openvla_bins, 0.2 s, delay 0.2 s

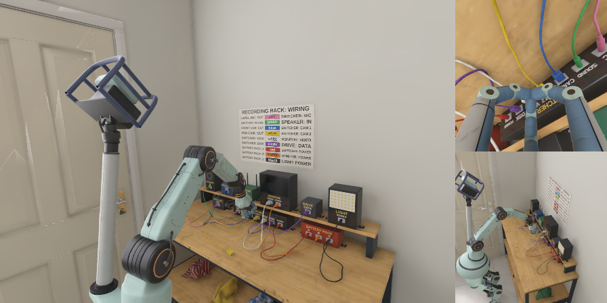R 119 361 1289, 31 85 42, 37 -52 77, 0, tips 0 -8 133, 7 4 134, -7 4 134. Base. Camera 628, -5 -99 -15

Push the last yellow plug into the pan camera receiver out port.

104 116 101 128 128 128 0 128 128 128 128 128 128 128 128 128 128 128 128
